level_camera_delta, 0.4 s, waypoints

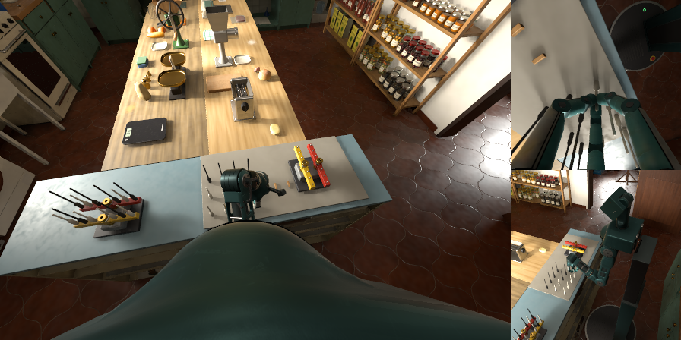R 0 678 292, 0 100 0, -75 0 -66, 0, tips 0 -7 152, 8 5 152, -8 5 152. Base. Camera 774, 0 85 53, 100 0 0

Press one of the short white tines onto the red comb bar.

R502465505500500500499t500507496i489493494m511493494 B500500500
